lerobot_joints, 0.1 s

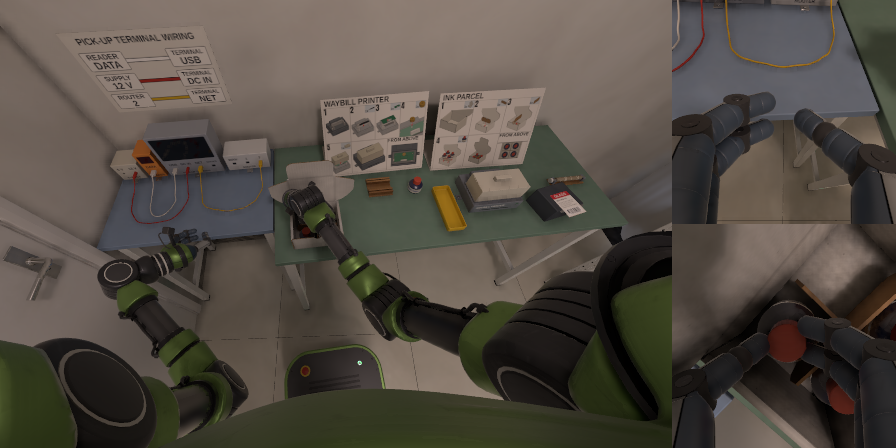R joints -28 18 82 3 -53 154, 623 37 72, 25 -13 -96, -67 -74 -8, 20, tips 0 -19 145, 12 18 146, -12 19 146. L joints 40 -2 106 66 -99 34, 535 363 147, 82 -12 -56, -14 -99 0, 14, tips 0 16 145, 12 -15 147, -12 -15 146. Torso joints 712. Base. Camera 101 -7 852, 51 -7 -86, -13 -99 0
{"right_j1.pos": -28.0, "right_j2.pos": 18.0, "right_j3.pos": 82.1, "right_j4.pos": 2.9, "right_j5.pos": -53.3, "right_j6.pos": 154.4, "right_grip.pos": 16, "right_thumb_x.pos": 0.0, "right_thumb_y.pos": -18.6, "right_thumb_z.pos": 144.8, "right_index_x.pos": 11.5, "right_index_y.pos": 18.5, "right_index_z.pos": 145.8, "right_middle_x.pos": -11.5, "right_middle_y.pos": 19.2, "right_middle_z.pos": 146.1, "left_j1.pos": 40.4, "left_j2.pos": -1.8, "left_j3.pos": 105.8, "left_j4.pos": 65.9, "left_j5.pos": -99.4, "left_j6.pos": 34.4, "left_grip.pos": 11, "left_thumb_x.pos": 0.0, "left_thumb_y.pos": 16.5, "left_thumb_z.pos": 145.1, "left_index_x.pos": 11.5, "left_index_y.pos": -15.0, "left_index_z.pos": 146.6, "left_middle_x.pos": -11.5, "left_middle_y.pos": -14.6, "left_middle_z.pos": 146.4, "t1.pos": 711.9, "forward.pos": 0.0, "left.pos": 0.0, "turn_left.pos": 0.0}

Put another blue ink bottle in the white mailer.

{"right_j1.pos": -28.0, "right_j2.pos": 17.9, "right_j3.pos": 81.6, "right_j4.pos": 3.0, "right_j5.pos": -52.7, "right_j6.pos": 154.3, "right_grip.pos": 6, "right_thumb_x.pos": 0.0, "right_thumb_y.pos": -19.6, "right_thumb_z.pos": 144.8, "right_index_x.pos": 11.5, "right_index_y.pos": 19.5, "right_index_z.pos": 145.8, "right_middle_x.pos": -11.5, "right_middle_y.pos": 20.2, "right_middle_z.pos": 146.1, "left_j1.pos": 40.4, "left_j2.pos": -1.8, "left_j3.pos": 105.8, "left_j4.pos": 65.9, "left_j5.pos": -99.4, "left_j6.pos": 34.4, "left_grip.pos": 11, "left_thumb_x.pos": 0.0, "left_thumb_y.pos": 16.8, "left_thumb_z.pos": 145.1, "left_index_x.pos": 11.5, "left_index_y.pos": -14.4, "left_index_z.pos": 146.5, "left_middle_x.pos": -11.5, "left_middle_y.pos": -14.5, "left_middle_z.pos": 146.4, "t1.pos": 712.0, "forward.pos": 0.0, "left.pos": 0.0, "turn_left.pos": 0.0}
